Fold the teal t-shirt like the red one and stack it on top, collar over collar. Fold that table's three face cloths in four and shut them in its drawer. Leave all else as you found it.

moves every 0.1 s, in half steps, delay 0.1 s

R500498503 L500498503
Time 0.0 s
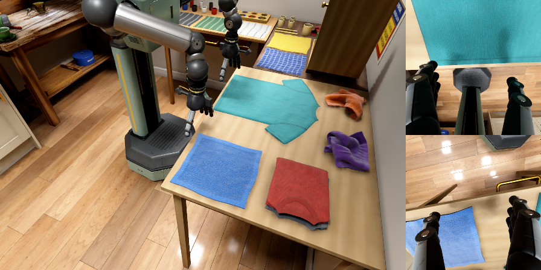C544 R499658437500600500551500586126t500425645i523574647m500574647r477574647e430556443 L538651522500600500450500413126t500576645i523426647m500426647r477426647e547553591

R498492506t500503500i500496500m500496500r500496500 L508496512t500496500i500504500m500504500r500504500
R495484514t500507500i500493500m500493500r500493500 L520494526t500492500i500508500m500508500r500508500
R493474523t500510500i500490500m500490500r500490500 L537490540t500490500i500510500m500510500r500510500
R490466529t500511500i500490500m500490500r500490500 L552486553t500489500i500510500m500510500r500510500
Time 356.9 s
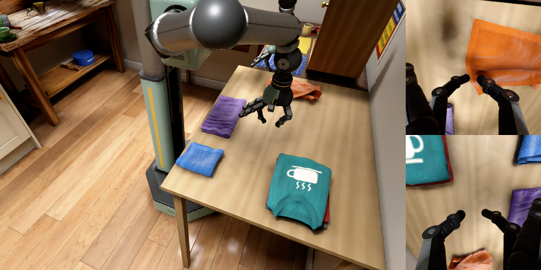C544 R563638413500600500408500540031t500475645i523603629m500523646r477603629e509539371 L592648521500600500592500461012t500516645i523397629m500486647r477397629e597552590

hold
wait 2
B498500500
B489501500
B475503500
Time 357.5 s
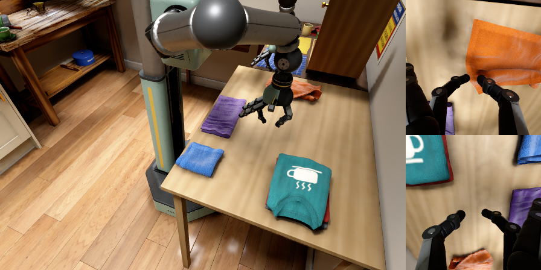C544 R563638413500600500408500540031t500475645i523603629m500523646r477603629e508539371 L592648521500600500592500461012t500516645i523397629m500486646r477397629e596552590

L493496503 B460506501
B449507501
B444507501
B446507501
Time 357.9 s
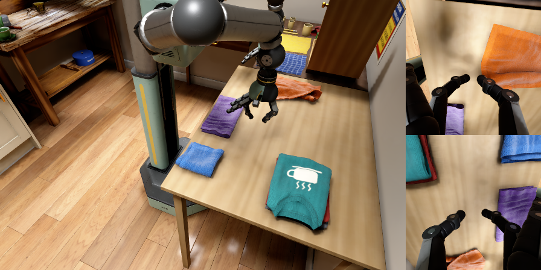C544 R553638420500600500408500540031t500475645i523603629m500523646r477603629e495539379 L581648528499600501592501461012t500516645i523397629m500486646r477397629e583552598

B453506501
B465504500
B479503500
B492503500
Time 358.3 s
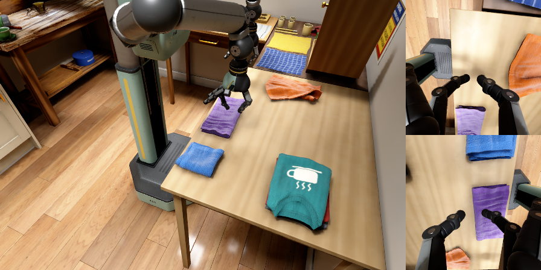C544 R533637432501600500408501539031t500475645i523603629m500523646r477603629e478539390 L560647540500600500592500461012t500516645i523397629m500486646r477397629e565552609

B495509500
B490520500
B482532500
B475541500
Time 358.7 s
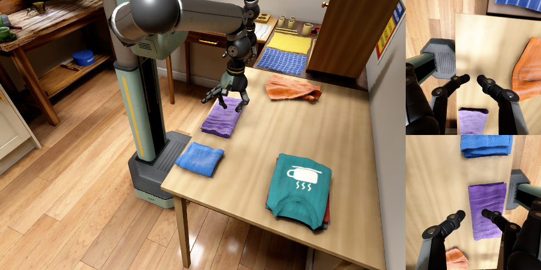C544 R531639436500600501408500540031t500475645i523603629m500523646r477603629e476540395 L559648544499600501592501461012t500516645i523397629m500486646r477397629e563552614

B470548500
B468552499
B468553499
B470551499
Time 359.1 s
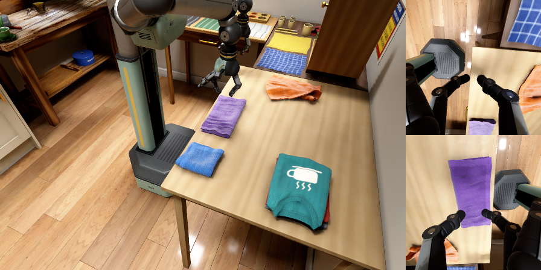C544 R526637462500600500408501539031t500475645i523603629m500523646r477603629e472539418 L554647570500600500592500461012t500516645i523397629m500486646r477397629e559552638

B474545500
B478538500
B483529500
B490517500
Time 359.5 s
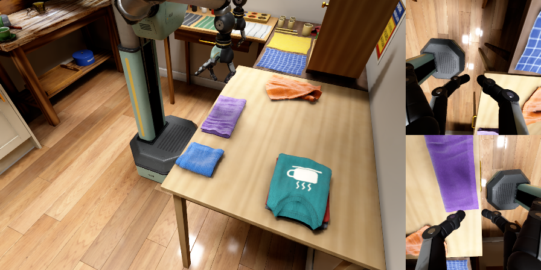C544 R524638485500600500408500540031t500475645i523603629m500523646r477603629e469539441 L552648593500600500592500461012t500516645i523397629m500486646r477397629e557552661

hold
hold
hold
hold
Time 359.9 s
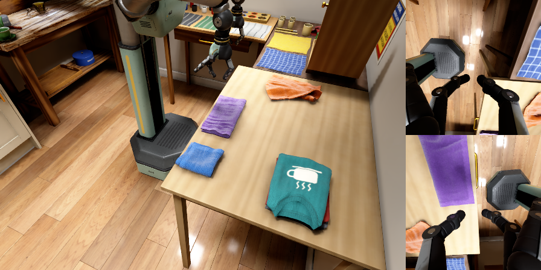C544 R523638489500600500408500540031t500475645i523603629m500523646r477603629e468540446 L551648597500600500592500461012t500516645i523397629m500486646r477397629e556552665

hold
hold
hold
hold
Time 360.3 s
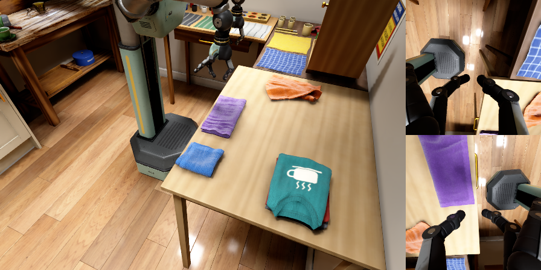C544 R523638489500600500408500540031t500475645i523603629m500523646r477603629e469539446 L551648597500600500592500461012t500516645i523397629m500486646r477397629e556552665

hold
hold
R512500503500498500500t500502500m500499500 L512498486
R528504505502496499500t500505500m500495500 L526500469500502500500
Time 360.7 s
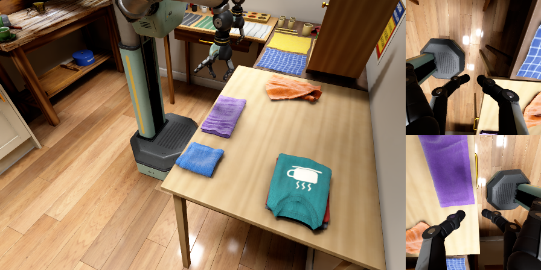C544 R523638489500600500408500540031t500475645i523603629m500523646r477603629e469539446 L551648597500600500592500461012t500516645i523397629m500486646r477397629e556552666

R546508506504496498500m500492500 L542502451
R559512505504494498500t500505500m500496500 L551502443500502500500
R564512507504494498500t500505500m500496500 L555502437
R563510510504494498500t500503500m500499500 L555502437499504498500e520494435
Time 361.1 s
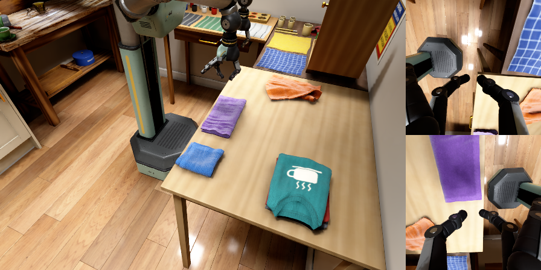C544 R533640490501600502407500536021t500479645i523603629m500518646r477603629e475541449 L560648588499600501591501460012t500516645i523397629m500486646r477397629e560551656

R563512510504492498500t500505498i500499501m500491497r500499501 L555502437e517494434
R562512508505492496500t500501500i500499500m500500501r500499500 L554504439499504498500e515500435
R563514505505492496500t500501500m500500501 L554506439e513506435
R566516506506492498500t500507498i500498501m500492497r500499501 L556506439498504501500e511508430
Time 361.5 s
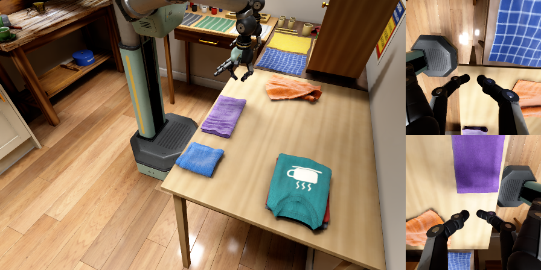C544 R547642492501600505405500531012t500484644i523602630m500513645r477602630e485543455 L573649574500600500590500457012t500516645i523397629m500486646r477397629e564550642

R570518505506492498500t500500501i500503498m500499500r500503498 L556508439
R571518504506492498500t500502500m500496499 L557508440499504498500
R574520505505488496500t500498501m500504502 L555510441499504498500
R576522504503486497500 L555512441499504498500
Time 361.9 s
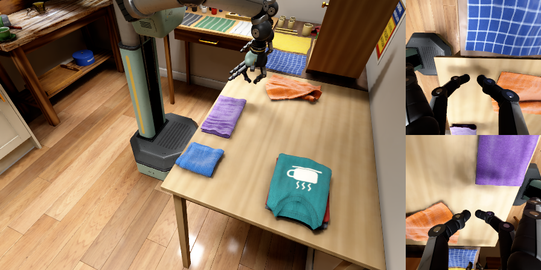C544 R563647493502600510403499525008t500485644i523599632m500511645r477600631e495547462 L586651561499600500589501455012t500516645i523397629m500486646r477397629e566552627

R577524502504486498500i500503497 L552516445499504498500
R579526501504484498500 L551516447499504498500
R578528499504484498500 L550520450499504498500
R575530498506484498500i500503497 L548522451499504498500
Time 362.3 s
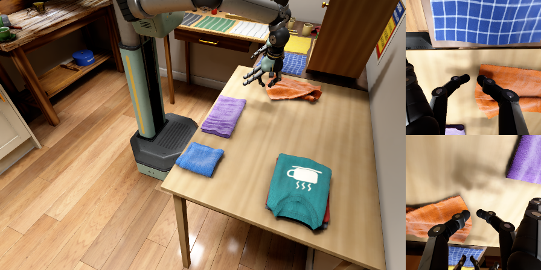C544 R578651494501599513401499516011t500485645i523601631m500513646r477601631e508554475 L597654549500600500588500452012t500516645i523397629m500486646r477397629e565557610

R566536497506480498500 L543528458500506500500
R558540497506480498500 L537534464500506500500
R538534501503486497500 L525536476499504498500
R518524505e513562545 L510530489
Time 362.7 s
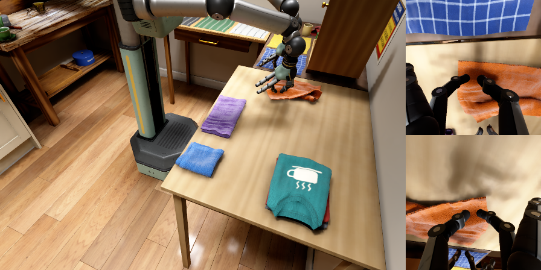C544 R594659493499599517400499501011t500485645i523600631m500514646r477601631e519570495 L607660539499600500586501449012t500516645i523397629m500486646r477397629e561565592

R501512502e508540523 L501516497
R494504502
hold
R496498500
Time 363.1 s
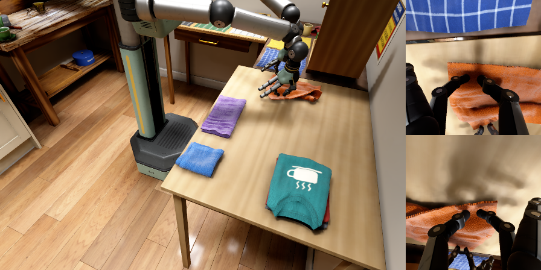C544 R598664494499598518400500497011t500485645i523600631m500514646r477601631e520577500 L610665537500600500585500448012t500516645i523397629m500486646r477397629e560569589

hold
hold
hold
hold
R493496499 L495498504
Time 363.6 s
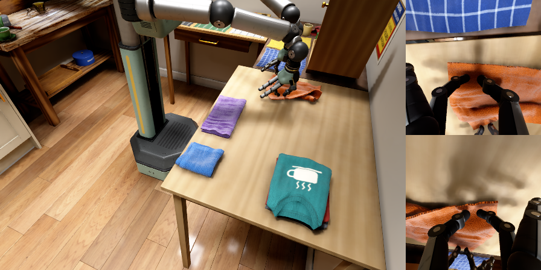C544 R598665494500598518400500497011t500485645i523600631m500514646r477601631e520578500 L610665537500600500585500448012t500516645i523397629m500486646r477397629e560569589

R492496497e503514507
hold
hold
hold
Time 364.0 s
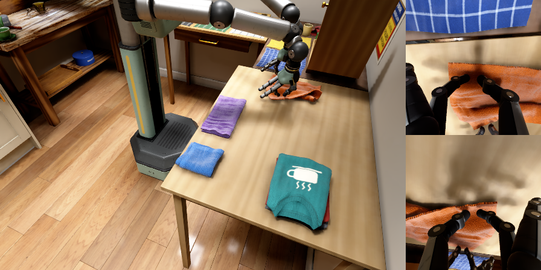C544 R598664493500598518400500497011t500485645i523600631m500514646r477601631e520578501 L610665537500600500585500448012t500516645i523397629m500486646r477397629e560569589

R493502505 L495500504
R494504507 L495502504
R493508509e501508502 L493506505
R491508510e500506500 L492508506
R493506509e502508504 L493508505
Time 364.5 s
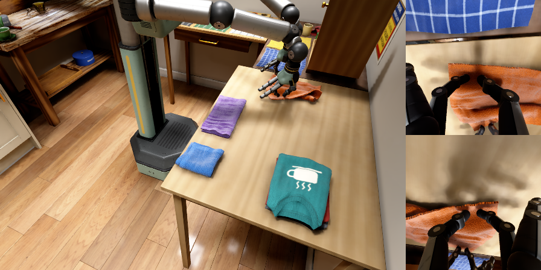C544 R598666494500598518400500497011t500485645i523600631m500514646r477601631e521579501 L610666537500600500585500448012t500516645i523397629m500486646r477397629e561569590

R494504507 L495504504
hold
hold
hold
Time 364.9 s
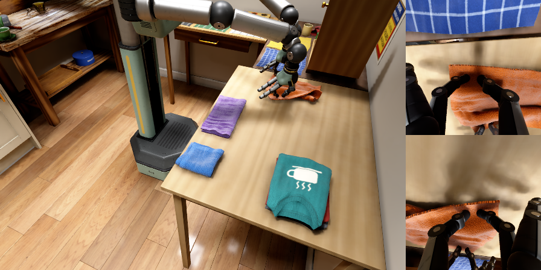C544 R598667496500598518400500497011t500485645i523600631m500514646r477601631e521579501 L609667538500600500585500448012t500516645i523397629m500486646r477397629e561569591

hold
R493498503
R491498504 Lt500499500
hold
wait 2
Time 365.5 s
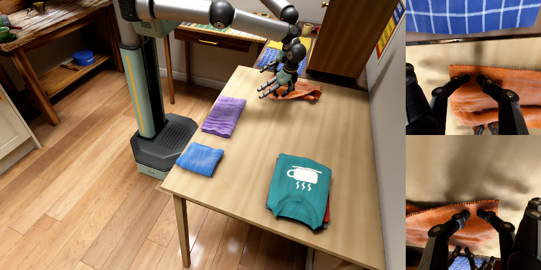C544 R598667496500598518400500497011t500485645i523600631m500514646r477601631e520579501 L609667538500600500585500448012t500515645i523397629m500486646r477397629e561569591

R494498502
R494500502 L496500502t500500501
hold
R494500501
R494500501
Lt500501500
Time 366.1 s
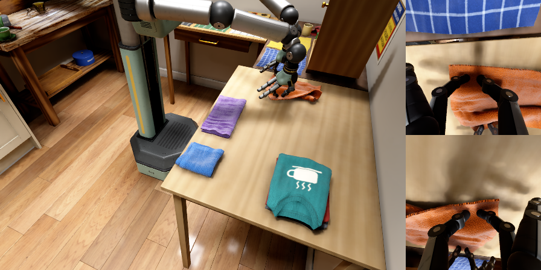C544 R598667496500598518400500497011t500485645i523600631m500514646r477601631e520579501 L609667538500600500585500448011t500515645i523397629m500486646r477397629e561570591

hold
hold
R488500503500502500500 L493500505
R480500504500504500500 L488500507500498500500
R470500506500508500500 L479500511
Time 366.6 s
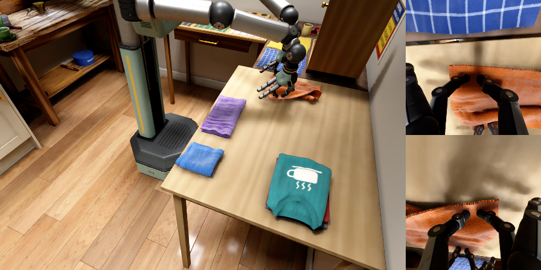C544 R598668496500598518400500497011t500485645i523600631m500514646r477601631e520579500 L609668538500600500585500448012t500516645i523397629m500486646r477397629e561569591

R459500507500510500500m500501501 L471500515500496500500
R453500507500512500500t500499501 L470500517500496500500
R454500509500512500500 L468500516500496500500t500500499
R455500511500512500500m500502501 L468500516500496500500
